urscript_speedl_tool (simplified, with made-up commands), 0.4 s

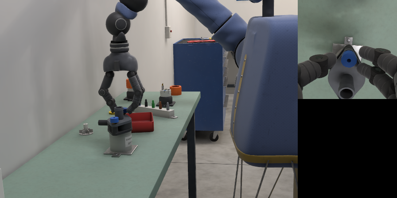R -98 303 1354, 0 100 0, 98 0 -19, 33, tips 0 -29 177, 15 27 177, -15 27 178. Base. Camera 435, -1 20 98, 100 4 0

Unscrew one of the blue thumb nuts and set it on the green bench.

speedl(in_tool([0.003, 0.001, -0.001, 0.00, 0.00, 0.00]), a=5)
rq_move(218)
set_thumb([0.000, 0.020, 0.000])
set_index([0.000, -0.017, 0.002])
set_middle([0.000, -0.021, 0.000])
set_base([0.000, 0.000, 0.000])
